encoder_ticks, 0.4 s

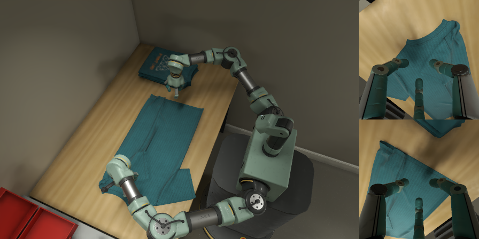R joints 111 42 -105 81 -112 107 3, 579 -297 148, 8 0 -100, -100 0 -8, 51, tips 0 -33 147, 29 17 146, -29 17 146. L joints 109 42 -100 80 -116 110 1, 581 298 148, 8 0 -100, 100 -1 8, 50, tips 0 33 146, 29 -17 147, -29 -17 146. Torso joints 266. Base. Camera 184 553 1297, 22 -50 -84, -93 -37 -3
3312,2527,856,2965,779,3266,2080,51,0,-33,147,29,17,146,-29,17,146,3284,2531,906,2962,732,3300,2060,50,0,33,146,29,-17,147,-29,-17,146,266,0,0,2048

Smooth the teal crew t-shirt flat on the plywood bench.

3317,2553,860,3019,774,3266,2110,45,0,-29,146,26,15,145,-26,15,145,3287,2560,917,3052,727,3303,2122,44,0,30,145,25,-15,146,-25,-15,145,266,0,0,2048
